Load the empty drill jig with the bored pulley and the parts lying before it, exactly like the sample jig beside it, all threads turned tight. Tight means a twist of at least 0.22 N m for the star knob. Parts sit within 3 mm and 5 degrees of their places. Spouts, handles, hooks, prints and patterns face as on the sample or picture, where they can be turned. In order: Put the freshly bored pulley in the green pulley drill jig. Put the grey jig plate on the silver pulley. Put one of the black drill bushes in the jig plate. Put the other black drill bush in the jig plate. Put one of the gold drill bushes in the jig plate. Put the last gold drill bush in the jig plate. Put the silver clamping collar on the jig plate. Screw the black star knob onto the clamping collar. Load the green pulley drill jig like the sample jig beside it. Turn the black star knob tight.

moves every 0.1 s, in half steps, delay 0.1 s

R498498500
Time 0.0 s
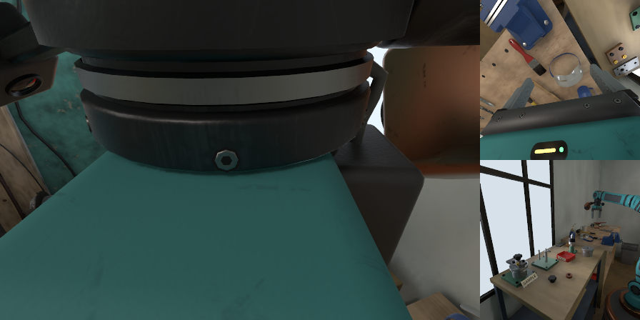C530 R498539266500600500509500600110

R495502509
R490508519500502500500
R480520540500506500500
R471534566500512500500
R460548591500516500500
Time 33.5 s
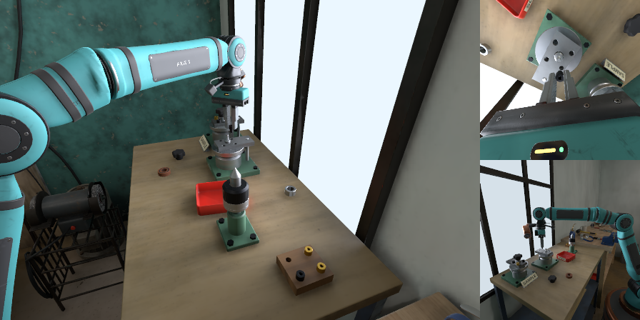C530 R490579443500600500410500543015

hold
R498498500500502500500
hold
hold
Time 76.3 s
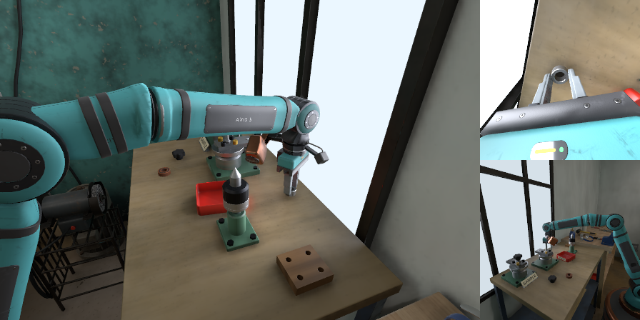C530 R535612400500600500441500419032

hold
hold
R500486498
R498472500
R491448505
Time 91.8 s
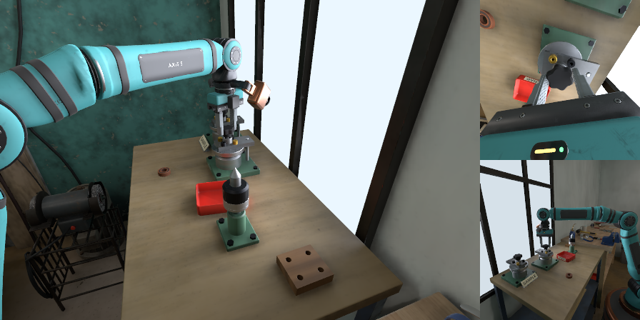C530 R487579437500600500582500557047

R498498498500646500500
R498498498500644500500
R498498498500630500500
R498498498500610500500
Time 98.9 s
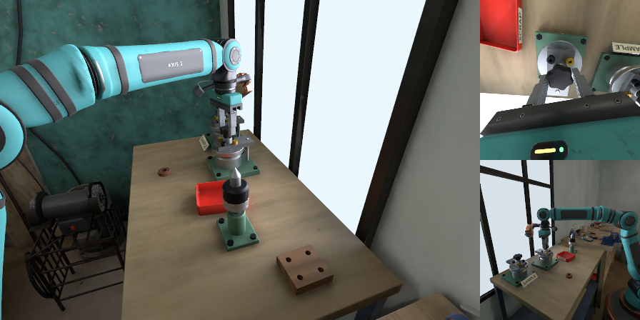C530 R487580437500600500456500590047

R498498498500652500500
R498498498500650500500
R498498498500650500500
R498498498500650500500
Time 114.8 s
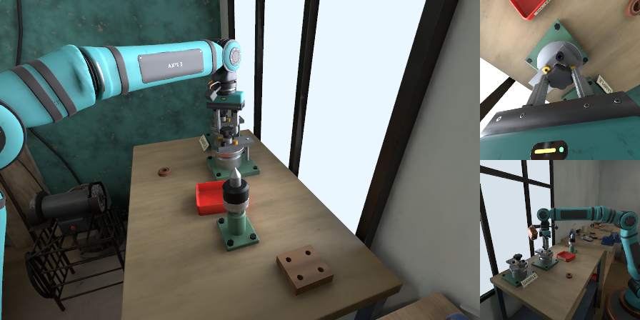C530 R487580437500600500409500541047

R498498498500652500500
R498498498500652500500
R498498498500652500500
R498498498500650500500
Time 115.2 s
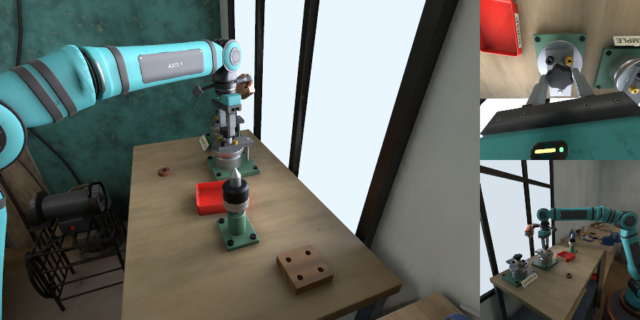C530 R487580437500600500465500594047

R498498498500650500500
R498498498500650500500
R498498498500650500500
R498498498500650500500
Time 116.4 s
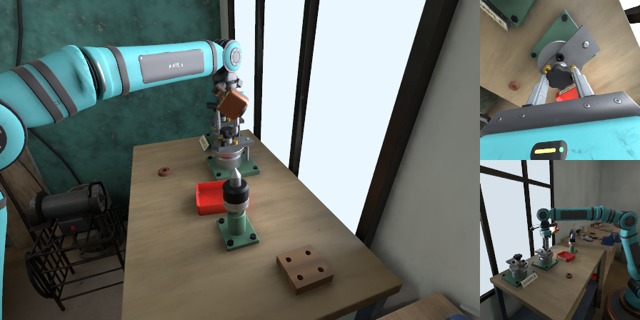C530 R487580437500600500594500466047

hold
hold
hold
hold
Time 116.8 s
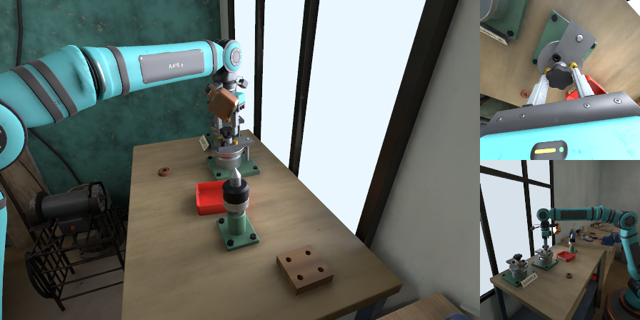C530 R487580437500600500589500455047

hold
R498498498500500500513
hold
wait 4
R498496498
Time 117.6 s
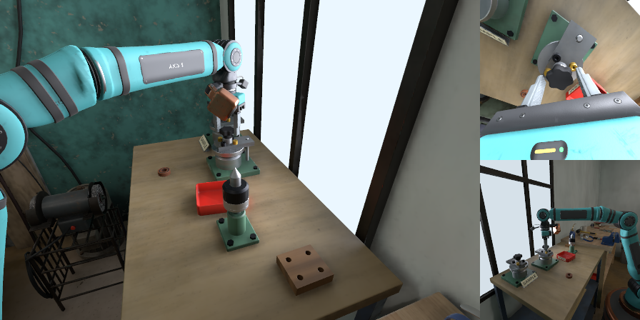C530 R487580437499600500589500455060

hold
R498496498500486498500
R498496498500460498500
R498496498500424500500
R498496498500390500500
R498496498500364500500
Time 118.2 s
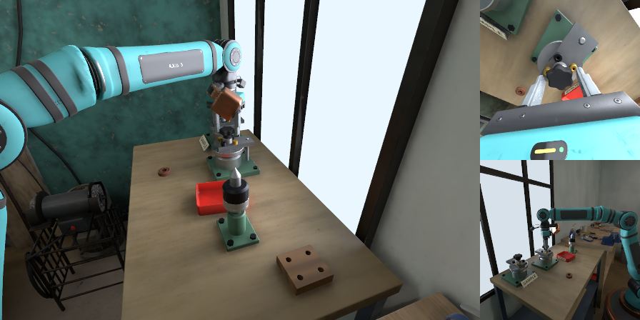C530 R487580437500600500597500476060

R498496498500352500500
R498496498502346500500
R498498498502346500500
R498498498502344500500
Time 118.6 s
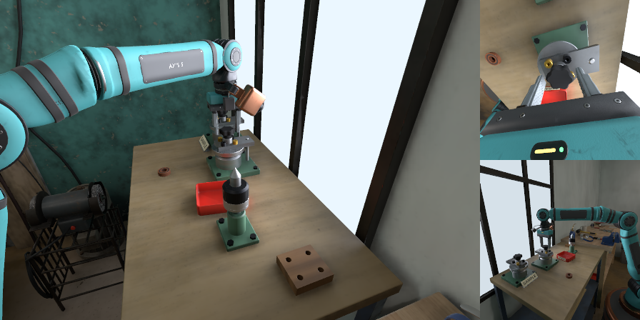C530 R487580437500600500587501550060

R498498498500344500500
R498496498500344500500
R498496498500344500500
R498496498502344500500
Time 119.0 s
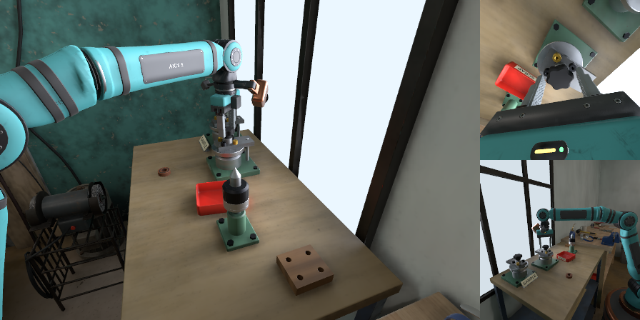C530 R487580437500600499522501597060

R498496498502344500500
R498496498502346500500
R498498498502346500500
R498498498502346500500
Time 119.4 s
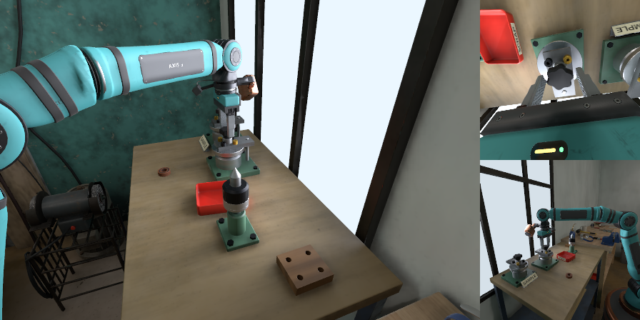C530 R487580437500600500444500583060

R498498498500344500500
R498496498500344500500
R498496498500344500500
R498496498500354500500
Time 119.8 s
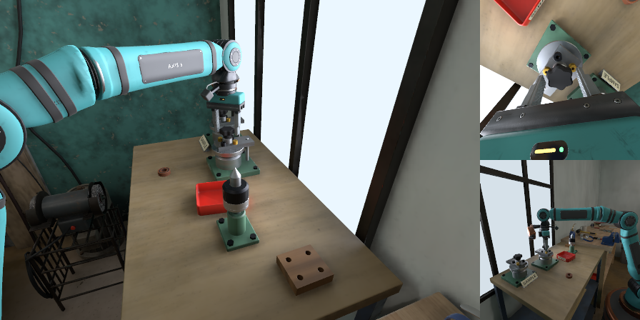C530 R487580437500600500401500515060

R498496498500372500500
R498496498500404500500
R498498498500442500500
hold
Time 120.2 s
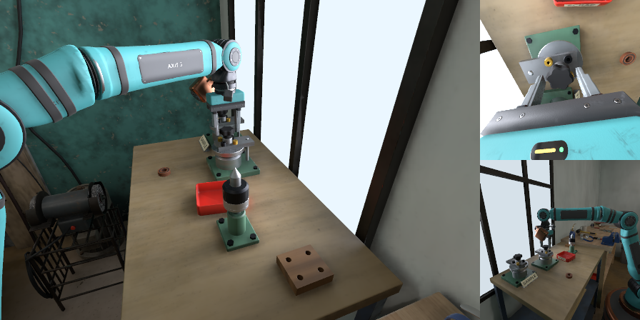C530 R487580437500600500412501452060

hold
hold
hold
R498496498
R498496498500500500460
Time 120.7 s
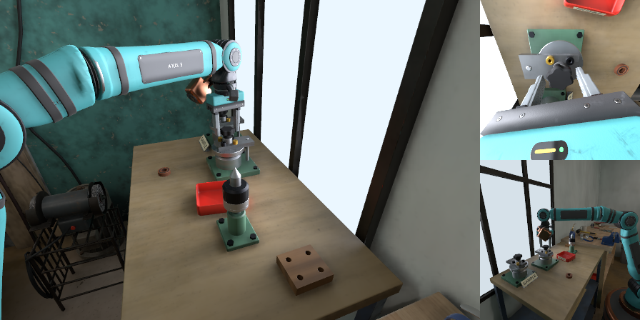C530 R487580437500600500416500446060

R498496498500500500460
R498496498500500500460
R498496498500500500490
R498496498500512500490
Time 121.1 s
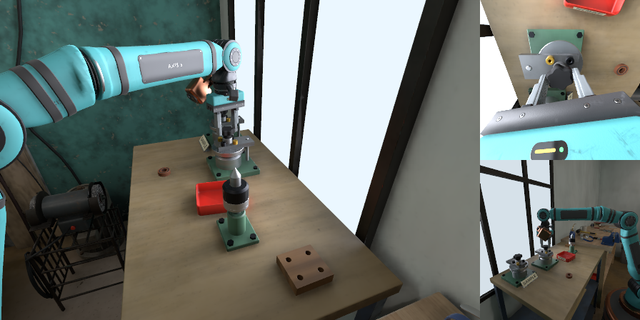C530 R487580437500600500416500446047

R498496498500538500490
R498496498500572500500
R498496498500604500500
R498496498500626500500
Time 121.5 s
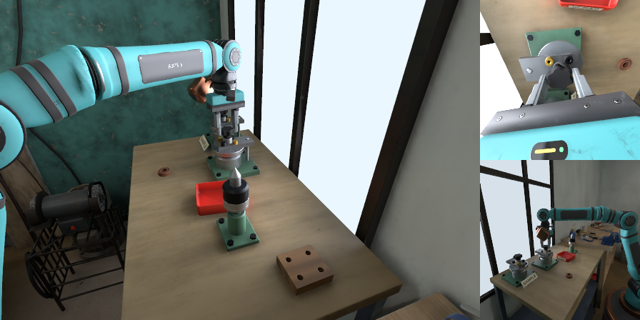C530 R487580437500600500406500465047

R498496498500638500500
R498496498500642500500
R498496498500644500500
R498496498500646500500
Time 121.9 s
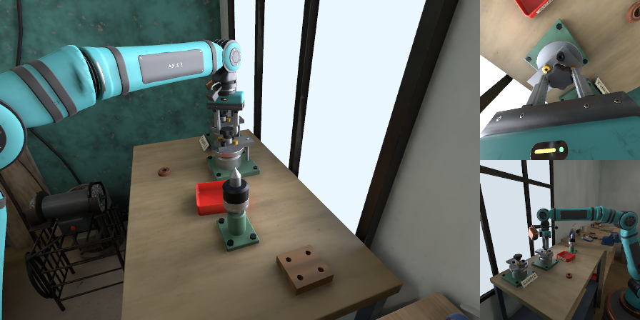C530 R487580437500600500406500534047

R498496498500646500500
R498496498500646500500
R498496498500646500500
R498496498500646500500
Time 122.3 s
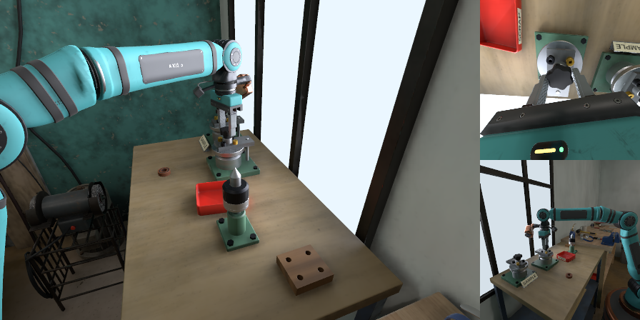C530 R487580437500600500456500590047

R498496498500646500500
R498496498500646500500
R498496498500646500500
R498496498500646500500
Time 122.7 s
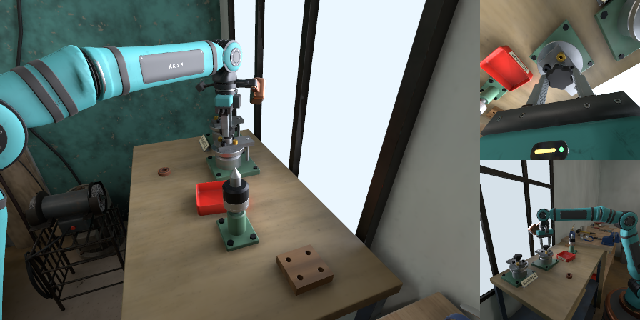C530 R487581437500600500531500595047

R498496498500646500500
R498496498500638500500
R498496498500622500500
R498496498500604500500
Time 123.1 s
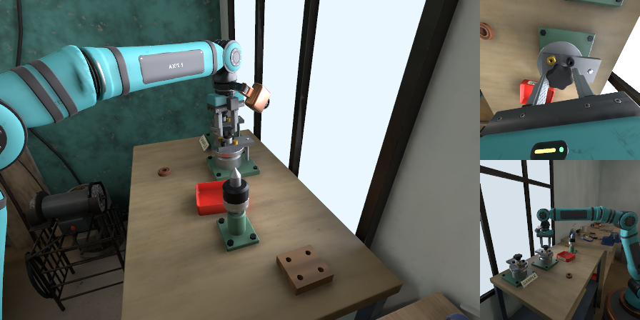C530 R487581437500600500588500548047

R498496498500590500500
R498496498500578500500
R498496498500566500500
R498496500500552500500
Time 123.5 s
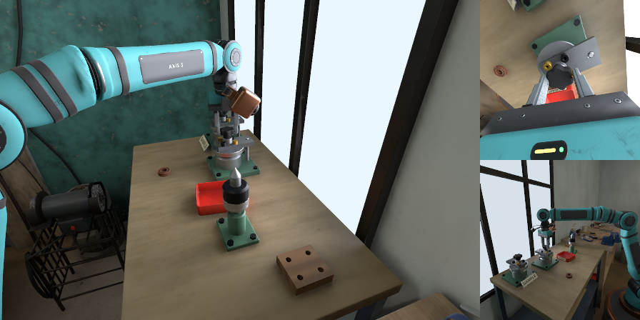C530 R487581437500600500600500502047

R498496500500540500500
R498496500500528500500
hold
hold
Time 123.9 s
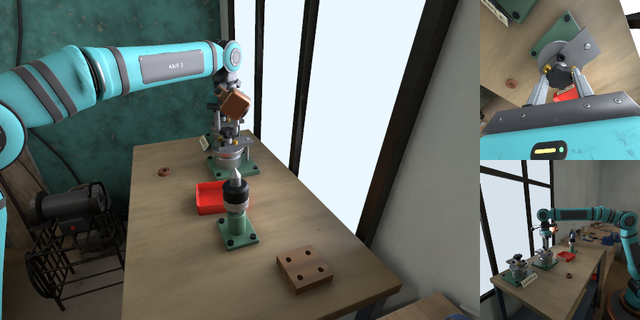C530 R487581437500600500598500482047

hold
hold
hold
R498496498500504500512
hold
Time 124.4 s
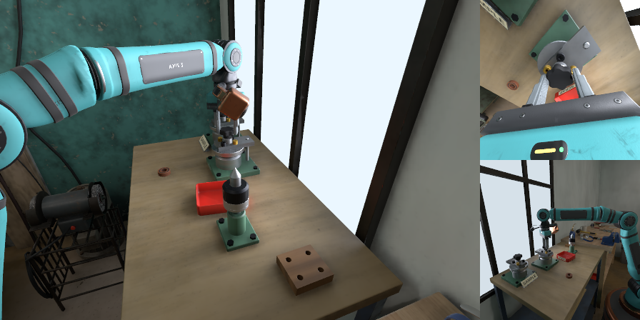C530 R487581437500600500598500481058

hold
hold
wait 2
R498486498
R498470498
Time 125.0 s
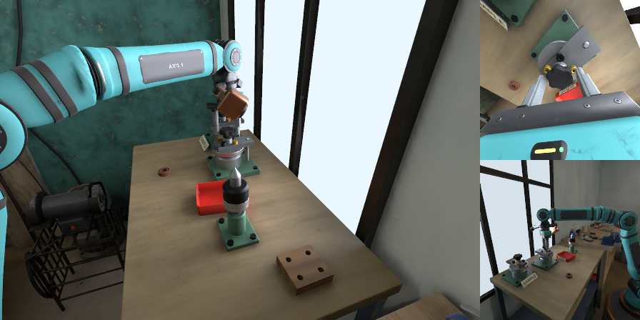C530 R487580437499600500598500479059

R498446498
R498426498
R498406498
R498396498
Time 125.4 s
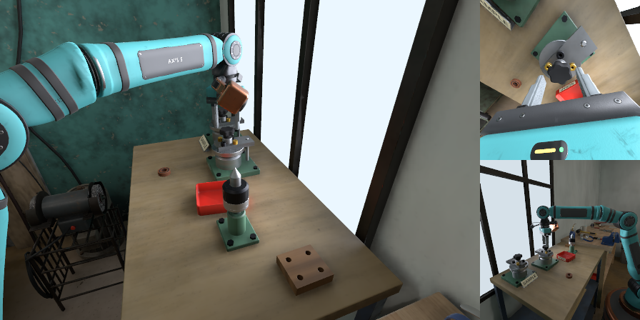C530 R487573437500600500598500479059

R498406498
R498426498
R498454498
hold
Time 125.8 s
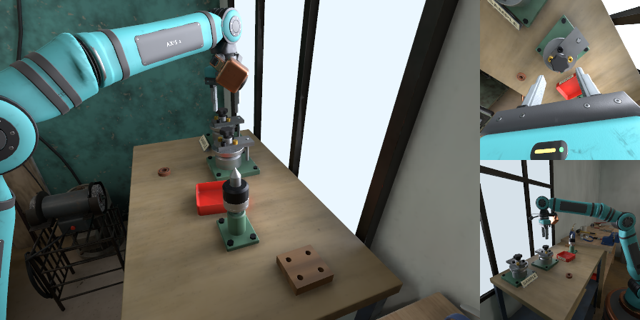C530 R487560437500600500598500479059

hold
hold
hold
hold
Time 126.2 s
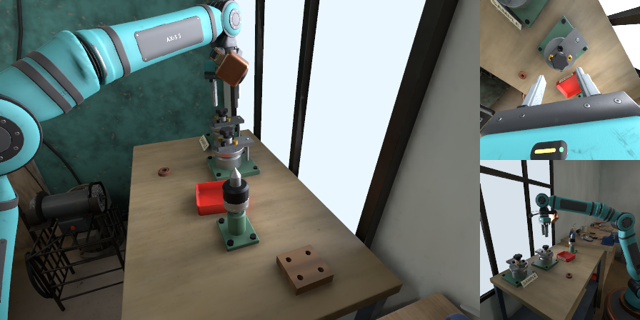C530 R487558437500600500598500479059

hold
hold
hold
hold
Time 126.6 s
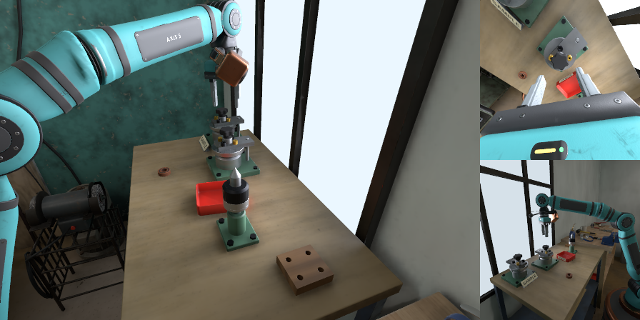C530 R487558437499600500598500479059

hold
hold
hold
hold
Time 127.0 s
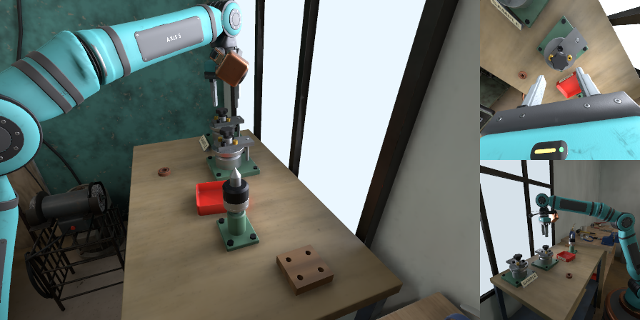C530 R487558437499600500598500479059

done
